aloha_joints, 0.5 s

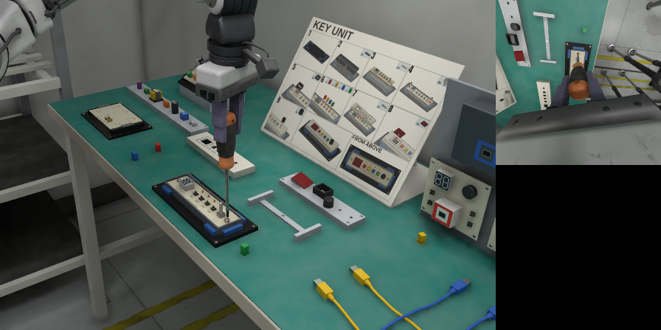R joints -22 108 84 117 70 88 -25, 566 -259 204, -1 2 -100, -94 -33 1, 31. Torso joints 640. Base. Camera 101 -936 602, 52 70 -49, 81 -59 2
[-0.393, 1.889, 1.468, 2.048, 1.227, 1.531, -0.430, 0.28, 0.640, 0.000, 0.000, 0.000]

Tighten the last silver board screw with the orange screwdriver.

[-0.405, 1.899, 1.472, 2.047, 1.207, 1.508, -1.561, 0.20, 0.639, 0.000, 0.000, 0.000]
